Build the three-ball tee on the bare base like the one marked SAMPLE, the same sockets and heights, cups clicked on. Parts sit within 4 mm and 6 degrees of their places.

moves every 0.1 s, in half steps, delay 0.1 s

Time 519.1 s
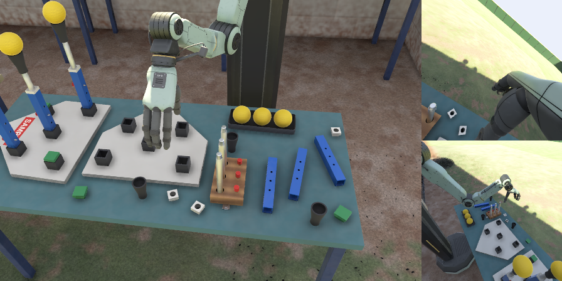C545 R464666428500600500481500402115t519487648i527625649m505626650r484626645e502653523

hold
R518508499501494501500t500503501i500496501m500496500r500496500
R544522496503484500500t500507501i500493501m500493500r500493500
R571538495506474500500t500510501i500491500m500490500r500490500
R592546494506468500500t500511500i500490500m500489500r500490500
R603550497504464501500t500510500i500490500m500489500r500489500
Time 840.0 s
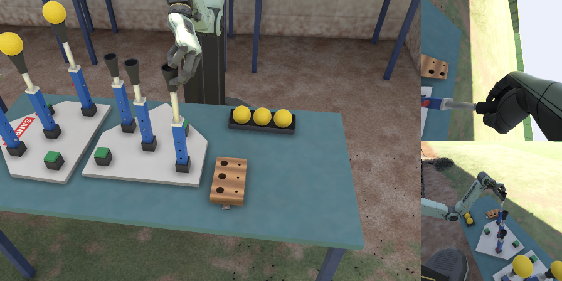C545 R465647458450578463559499419026t519533648i530577649m507581649r487552568e489658562

R500510500
hold
hold
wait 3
R500502500
R500506500
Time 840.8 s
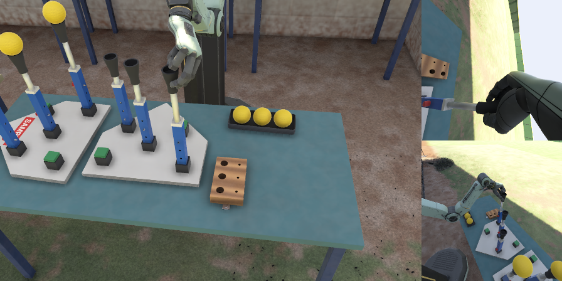C545 R465648458450578463559499419026t519533648i530577649m507581649r487552568e490659563

R500510500
R501510501
R500510503
R500514500503500500500
R499518499
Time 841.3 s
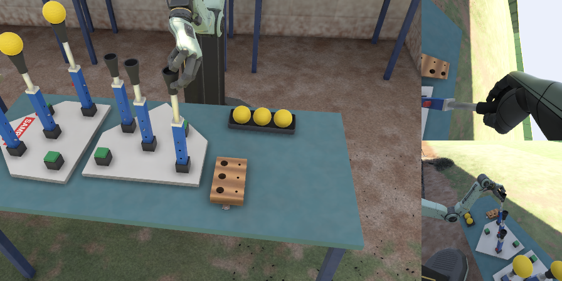C545 R465650459450578462559499419026t518533648i530577649m507581649r487552568e490660564

R499522499
R500526500
R500530500
R499534499t508544480i498478492m500478490
R497536497
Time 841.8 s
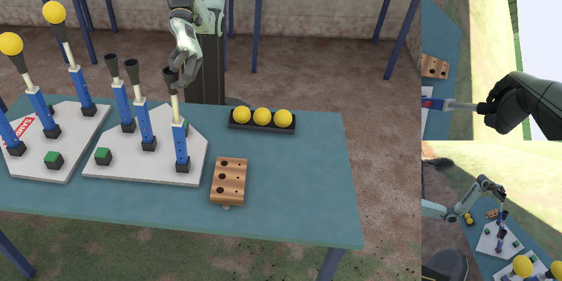C545 R465650459449577462559499419026t515533648i530576649m507581649r487552568e490660564

R497538497
R497542497
R497544497
R496546496
R496548496
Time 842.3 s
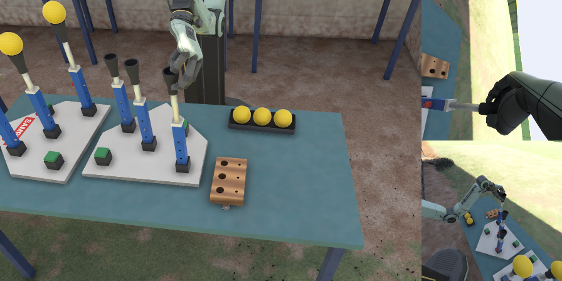C545 R465651459449577461559498419024t511535647i531574648m506582649r487552568e490661565

R494546494
R499504493500500500500
R496504496506500500500
hold
hold
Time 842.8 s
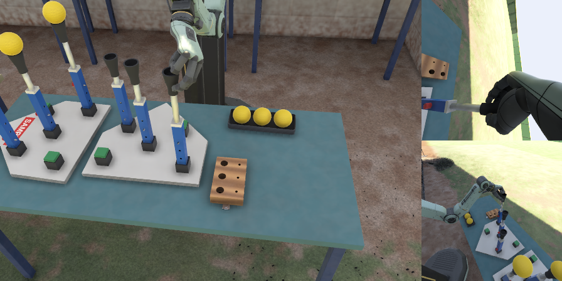C545 R465652458450577461559498419022t513536647i531573648m507581649r487552568e490661565

hold
hold
R497506497
R497494500503500500500
R499482501t510542482m500477491
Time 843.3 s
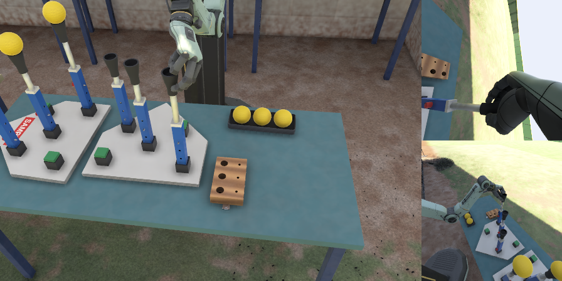C545 R465652458450578462559499419022t514535647i531573648m507581649r487552568e490661565

R497480500
hold
hold
hold
R503504503t508541482
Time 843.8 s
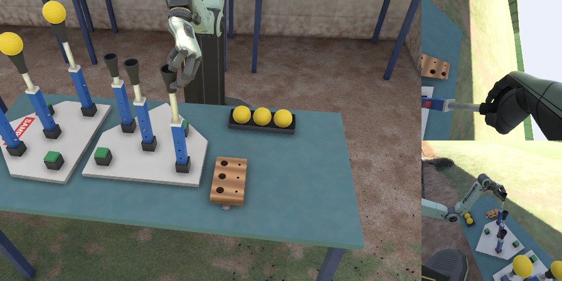C545 R465649458450578463559499419022t515536647i531573648m507581650r487552568e489659563

R504510504499500501500
R503510503
R501508501
R500506500
R500504500
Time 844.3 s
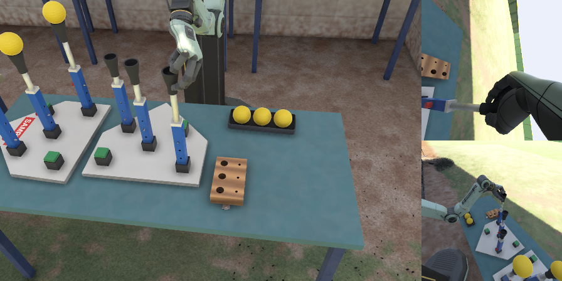C545 R465652459450578462559499419022t514536647i531573648m507581650r487552568e490661565

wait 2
R500502500500500500500t503522493i498491497m500488495
Rt501500500i500499500m500499500
Rt500499500i500501500m500501500
hold
Rt500501500i500501500m500501500
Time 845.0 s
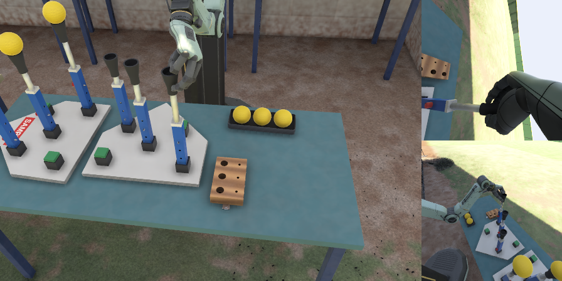C545 R465652459450578462559499419026t514533647i531574649m507582650r487552568e490661565

Rt501500500i500501500m500501500
Rt501496499i500506500m500505499r500500501
Rt504491500i500512501m500508500r500500504
Rt504488501i500516501m500510500r500497508
Rt504489501i500513501m501509500r500495509
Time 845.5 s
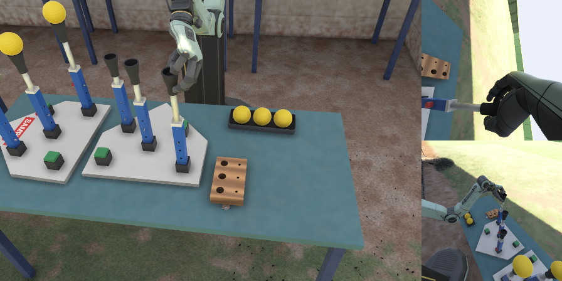C545 R465652459450578462559499419040t516527647i531583649m507589650r487552570e490661565

Rt502494501m501505500r500498510
Rm500501500r500499508
Rm500498500r500501507
hold
Rr500500499
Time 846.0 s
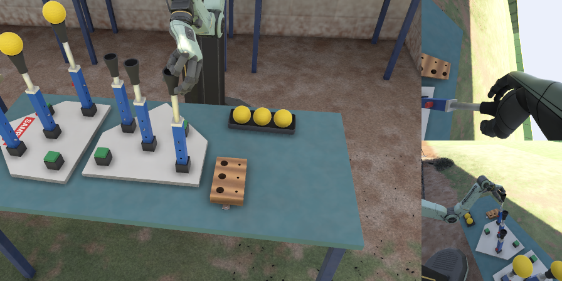C545 R465652459450578462559499419056t519518648i531593650m508594650r487548584e490661565

Rr500501497
hold
Rr500500497
hold
R500494500
R500484500
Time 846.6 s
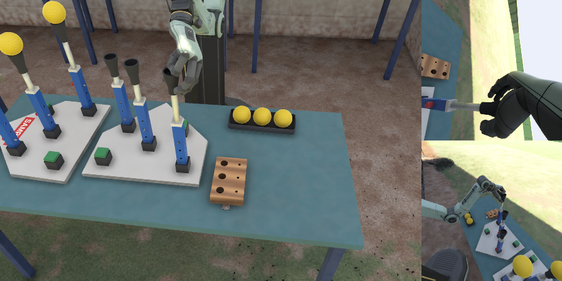C545 R465652459450578462559499419056t519518648i531593650m508594650r487549580e490661565

R500484500
R501492501
hold
R500500500
hold
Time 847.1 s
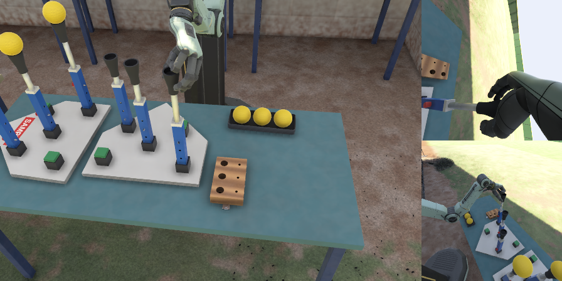C545 R465650459450578462559499419056t519518648i531593650m508594650r487548580e490660564

R503486503t500497500i500504500m500504500
R508462509t500493500i500507500m500507500
R513444510t500490500i500510500m500510500
R514440509t501489500i500511500m500511500
R525466517501504496500t501489500i500511500m500510500
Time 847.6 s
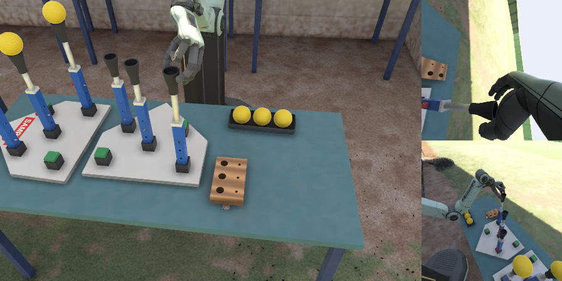C545 R467641460450578462559499419072t519511648i531602650m508602650r487548580e490657561

R543516533503510486500
R556560546504516482500t500496500
R557584550505518479500
R555596553505518479500
R550598554507518479500
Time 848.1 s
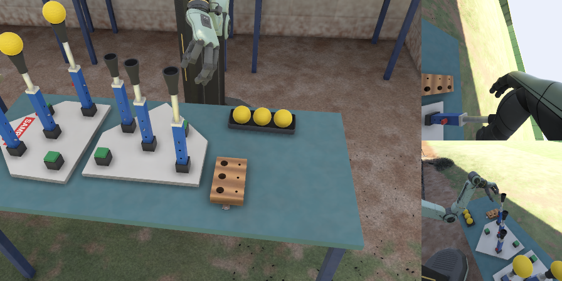C545 R481652471458586470548493413090t519501648i531611650m508610650r487548580e496665568

R550596557507518479500
R552594559507518479500
R552592561507518479500
R552590564507518479500
R550586568509518480500
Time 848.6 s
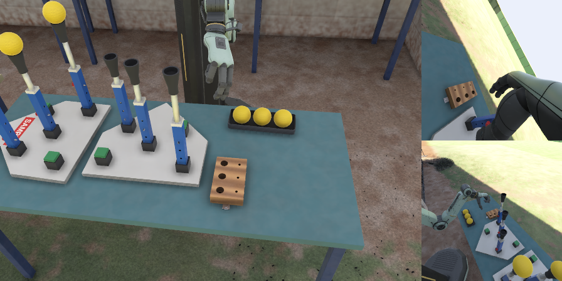C545 R495679488472594481530490405090t519501648i531611650m508610650r487548580e504680589

R550584571509518480500
R551582573510518479500
R551582576510518479500
R550580577509516480500
R549578578510516482500
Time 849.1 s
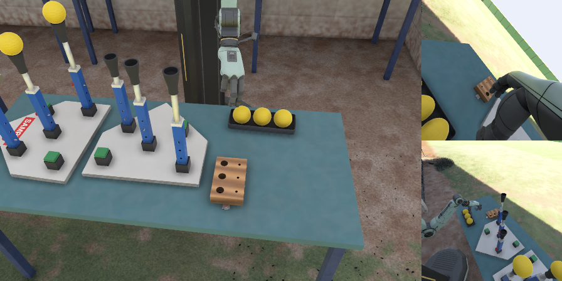C545 R510702509488599493512494401090t519501648i531611650m508610650r487548580e509689614

R543572570510516485500
R535566556507512487500
R522558537504506490500
R510550516
R501534501
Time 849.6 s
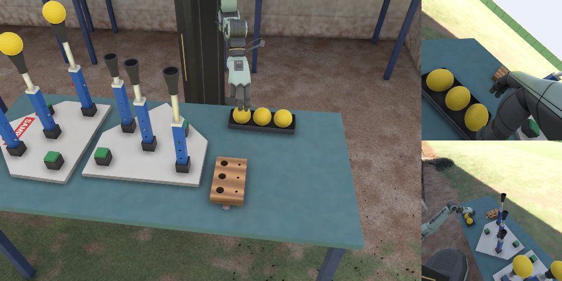C545 R520720524500600500501500400090t519501648i531611650m508610650r487548580e510692635

hold
R500502500
hold
hold
R499514499
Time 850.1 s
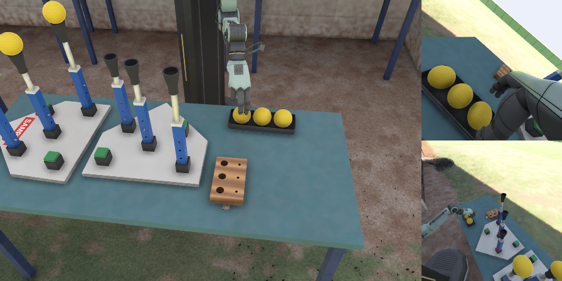C545 R520723524500600500501500400090t519501648i531611650m508610650r487548580e510692636

R499530499
R500538500
R500540500
R500538500
R500532500
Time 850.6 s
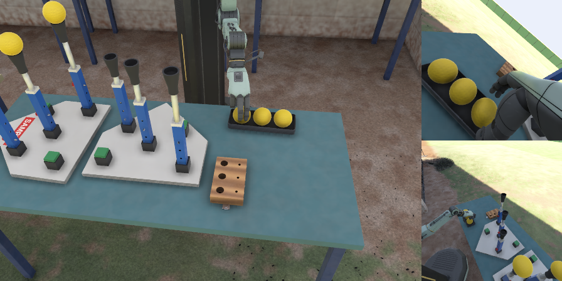C545 R520732524500600500501500400090t519501648i531611650m508610650r487548580e510692638

R500524500
R500518500
hold
hold
hold
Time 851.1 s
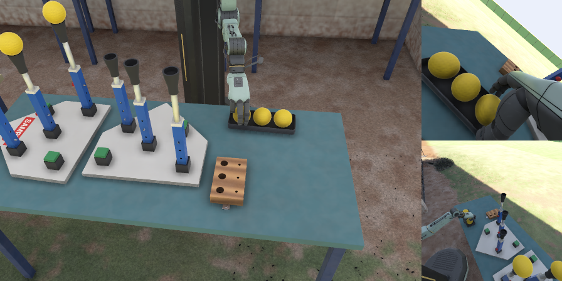C545 R520737524500600500501500400090t519501648i531611650m508610650r487548580e510692639

Rt500505500i499496500m500496500
Rt500506500i499494500m500495500
Rt500506500m500495500
Rt500506500i500494500m500495500
Rt500505500i500495500m500495500
Rt500505500i500495500m500495500
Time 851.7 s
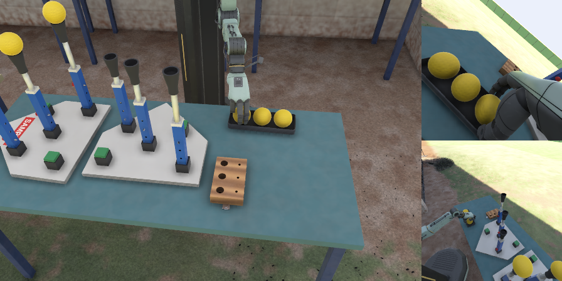C545 R520737524500600500501500400077t520508648i530604650m508604650r487548580e510692639

Rt500505500i500495500m500495500
Rt500500501i500495500m500495500
Rt500502500i500499500m500499500
Rt500507500i500499500m500499500r500500498
Rt501512499i500498500m500498499r500500496
